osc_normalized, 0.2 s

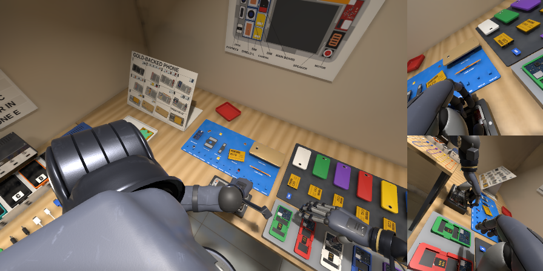R 460 -65 89, -4 26 -97, -13 96 26, 96, tips 15 -12 123, 21 106 124, 4 106 125, -13 107 122, -28 104 102. L 372 152 23, 4 -14 -99, -92 -38 2, 18, tips 18 -23 107, 18 -70 108, 7 -44 66, -10 -41 60, -21 -41 54. Base. Head 51 51. Camera 98 59 715, 39 49 -78, 78 -62 0

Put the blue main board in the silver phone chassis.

[0.000, 0.000, 0.000, 0.000, 0.000, 0.000, -1.00, 0.000, 0.000, 0.000, 0.000, 0.000, 0.000, 0.000, 0.000, 0.000, 0.000, 0.000, 0.000, 0.000, 0.000, 0.000, 0.000, 0.000, 0.040, 0.011, -0.008, -0.014, 0.62, -0.006, -0.002, 0.000, -0.006, -0.004, 0.000, 0.000, 0.000, 0.027, 0.000, 0.013, 0.008, 0.000, -0.005, 0.014, 0.000, 0.000, 0.000, 0.000, 0.000]
